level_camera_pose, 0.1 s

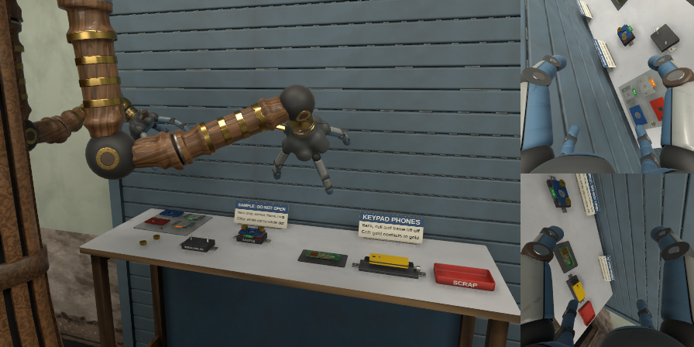R 146 222 1124, 23 59 77, 90 -43 6, 195, tips 0 -110 179, 109 0 179, 0 109 179, -109 0 179. L -352 264 1542, 73 69 2, -10 14 -99, 189, tips 0 105 179, 104 0 179, 0 -104 179, -104 0 179. Base. Camera 571, 0 23 97, 100 0 0
R536555531523559577590457506195t500500500i500500500m500500500r500500500 L412566635573569502490514401189t500500500i500500500m500500500r500500500 B500500500

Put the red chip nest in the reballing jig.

L410568634571570504483522404171t500491500i489500500m500511500r511500500
